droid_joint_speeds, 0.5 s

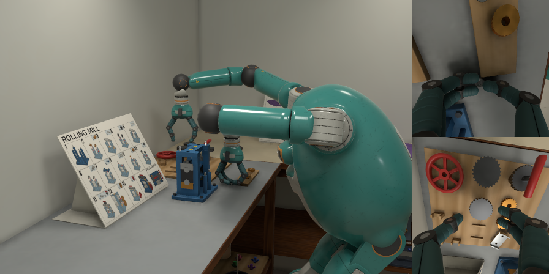R joints 115 85 -90 82 -75 85 26, 555 -412 917, -1 0 -100, -100 8 1, 62, tips 0 -40 145, 12 39 146, -12 39 146. L joints 120 15 -87 96 -88 77 -100, 343 -141 806, -1 0 -100, -90 44 1, 5, tips 0 12 129, 12 -10 131, -12 -10 131. Torso joints 392. Base. Camera 313 1592 1369, 7 -97 -22, -100 -7 -1

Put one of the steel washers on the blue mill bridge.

[0.00, 0.00, 0.00, 0.00, 0.00, 0.00, 0.00, 0.51, 0.000, 0.000, 0.000, 0.000, 0.000, 0.000, 0.000, 0.000, 0.000, 0.16, 0.08, 0.18, 0.03, 0.19, 0.16, -0.02, 1.00, 0.000, 0.000, 0.000, 0.000, 0.000, 0.000, 0.000, 0.000, 0.000, 0.000, 0.000, 0.000, 0.000]
